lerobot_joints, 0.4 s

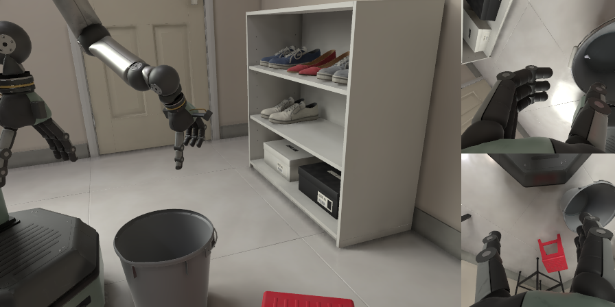R joints -12 -1 -26 113 -26 -104 -39, 328 -39 560, 0 0 -100, 0 100 0, 126, tips 0 -75 145, 23 74 147, 0 74 147, -23 74 147. L joints 0 30 -28 91 21 -89 96, 426 405 479, 2 49 -87, -3 -87 -49, 69, tips 0 97 132, 23 11 130, 0 11 130, -23 11 130. Torso joints 572. Camera 987 -477 814, -42 84 -34, 90 44 -4
{"right_j1.pos": -12.0, "right_j2.pos": -0.8, "right_j3.pos": -26.4, "right_j4.pos": 113.4, "right_j5.pos": -25.6, "right_j6.pos": -104.3, "right_j7.pos": -39.4, "right_grip.pos": 100, "right_thumb_x.pos": 0.0, "right_thumb_y.pos": -75.3, "right_thumb_z.pos": 145.1, "right_index_x.pos": 23.0, "right_index_y.pos": 73.6, "right_index_z.pos": 146.7, "right_middle_x.pos": 0.0, "right_middle_y.pos": 73.6, "right_middle_z.pos": 146.7, "right_ring_x.pos": -23.0, "right_ring_y.pos": 73.6, "right_ring_z.pos": 146.7, "left_j1.pos": -0.3, "left_j2.pos": 30.0, "left_j3.pos": -27.8, "left_j4.pos": 90.5, "left_j5.pos": 20.5, "left_j6.pos": -89.2, "left_j7.pos": 95.7, "left_grip.pos": 54, "left_thumb_x.pos": 0.0, "left_thumb_y.pos": 97.2, "left_thumb_z.pos": 131.6, "left_index_x.pos": 23.0, "left_index_y.pos": 10.9, "left_index_z.pos": 129.5, "left_middle_x.pos": 0.0, "left_middle_y.pos": 10.9, "left_middle_z.pos": 129.5, "left_ring_x.pos": -23.0, "left_ring_y.pos": 10.9, "left_ring_z.pos": 129.5, "t1.pos": 572.0}

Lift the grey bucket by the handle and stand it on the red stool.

{"right_j1.pos": -12.1, "right_j2.pos": -1.2, "right_j3.pos": -26.2, "right_j4.pos": 113.8, "right_j5.pos": -26.0, "right_j6.pos": -104.8, "right_j7.pos": -39.3, "right_grip.pos": 100, "right_thumb_x.pos": 0.0, "right_thumb_y.pos": -75.3, "right_thumb_z.pos": 145.1, "right_index_x.pos": 23.0, "right_index_y.pos": 73.6, "right_index_z.pos": 146.8, "right_middle_x.pos": 0.0, "right_middle_y.pos": 73.6, "right_middle_z.pos": 146.8, "right_ring_x.pos": -23.0, "right_ring_y.pos": 73.6, "right_ring_z.pos": 146.8, "left_j1.pos": -0.4, "left_j2.pos": 30.2, "left_j3.pos": -27.6, "left_j4.pos": 91.1, "left_j5.pos": 20.1, "left_j6.pos": -89.7, "left_j7.pos": 96.0, "left_grip.pos": 54, "left_thumb_x.pos": 0.0, "left_thumb_y.pos": 97.7, "left_thumb_z.pos": 132.0, "left_index_x.pos": 23.0, "left_index_y.pos": 10.5, "left_index_z.pos": 130.1, "left_middle_x.pos": 0.0, "left_middle_y.pos": 10.5, "left_middle_z.pos": 130.1, "left_ring_x.pos": -23.0, "left_ring_y.pos": 10.5, "left_ring_z.pos": 130.1, "t1.pos": 557.6}
